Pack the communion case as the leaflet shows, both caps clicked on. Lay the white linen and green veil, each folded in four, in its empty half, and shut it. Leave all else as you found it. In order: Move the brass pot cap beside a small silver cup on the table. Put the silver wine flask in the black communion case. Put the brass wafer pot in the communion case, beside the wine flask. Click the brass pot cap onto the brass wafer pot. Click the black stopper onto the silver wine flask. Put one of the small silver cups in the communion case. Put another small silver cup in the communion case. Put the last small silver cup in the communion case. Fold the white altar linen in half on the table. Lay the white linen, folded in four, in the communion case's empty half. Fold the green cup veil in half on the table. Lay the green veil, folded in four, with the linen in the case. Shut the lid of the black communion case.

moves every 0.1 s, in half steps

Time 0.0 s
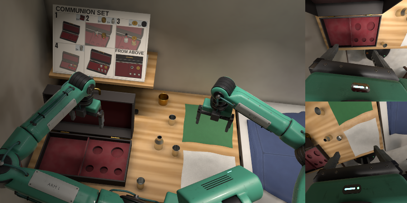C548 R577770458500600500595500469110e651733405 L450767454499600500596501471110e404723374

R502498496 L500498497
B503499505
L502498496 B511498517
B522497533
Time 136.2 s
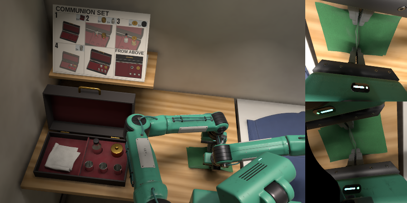C548 R588835453503594534600501490004e676757429 L587835473501600500401501510003e500764445

R499422498502500499500 L499420498e492454503
R499406498 L499406498503500500500e498452504
R499400498503500498500 L500400497e497450502
R499400498504500499500e506438495 L498398497503498500500
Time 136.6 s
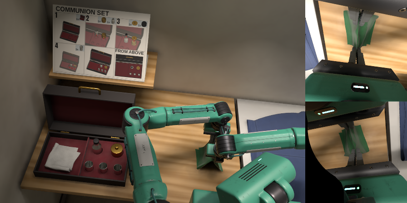C548 R588816453503593536600500490004e677746429 L587817473501600501401500510003e498753446

R494400499504498499500 L492400496504496499500
R484402499504494499500 L480402497507494500500
R469412499506488498500 L462412496506488501500
R456420501507482500500 L444420499506482501500
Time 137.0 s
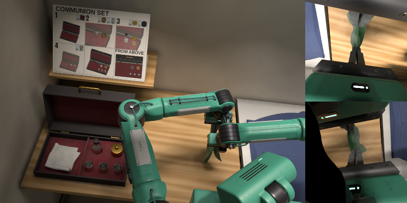C548 R585795453502592539600500495004e675733428 L582796472501600505400500505003e493742444

R444434502507478500500 L432434496506478501500
R444446502506478501500 L428446497506478501500
R453462501506480501500 L440460497504480499500
R466476501504486502500 L458476497503484500500
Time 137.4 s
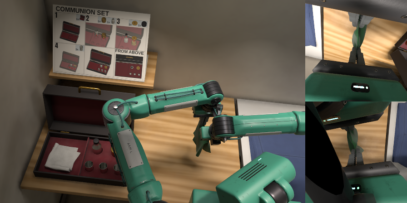C548 R573783454496590543599500511004e668727429 L568784472500600510401501489003e480737439

R484488499501492502500 L479488499
hold
R502498499
hold
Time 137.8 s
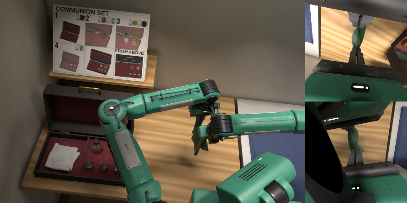C548 R571782454494590543599500514004e667727429 L565782472499599510401501486003e478736438

hold
hold
hold
hold
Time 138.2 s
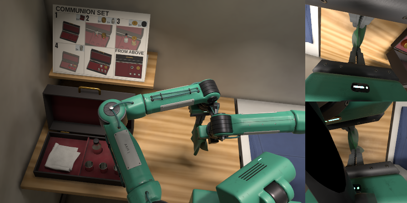C548 R571782454494590543599500514004e667727429 L565782472499599510401501486003e478736438

B502501506
B504503516
B507505527
R497500500502500499500 B509507538
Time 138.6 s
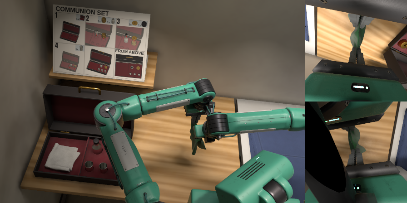C548 R565782455491590543598501519004e661727435 L558782473498599510402500481003e472736435

B511509548
B513511556
B515513563
B516514569
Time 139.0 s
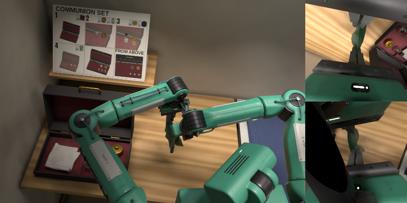C548 R539782457485590541594500535004e637726453 L529782473497599510406500466003e451736422

B517515574
B518515577
B519515579
B518516579
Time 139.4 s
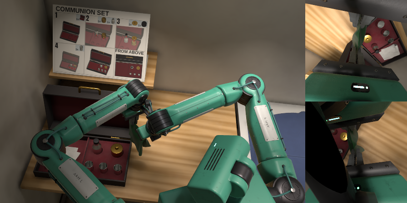C548 R503782452476590537583500555004e600726471 L490783466495600509417501445003e426736398

B518516578
B517515575
B516513570
B515512564
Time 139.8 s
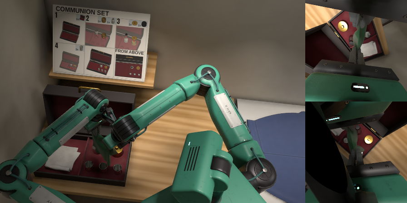C548 R473782441469590531571500571004e560726479 L458783452493600507429501429003e407736369

B514511557
B512510548
B509508539
B506505529
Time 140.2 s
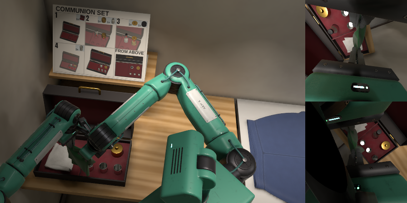C548 R451782428464590526558500581004e533726480 L434783437492600506442501419003e398736348

B504503518
B502501507
hold
hold
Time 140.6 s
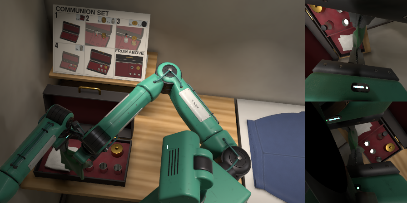C548 R446782424463590524554500584004e528726480 L429782432492599506445501416003e397736344

hold
hold
hold
hold
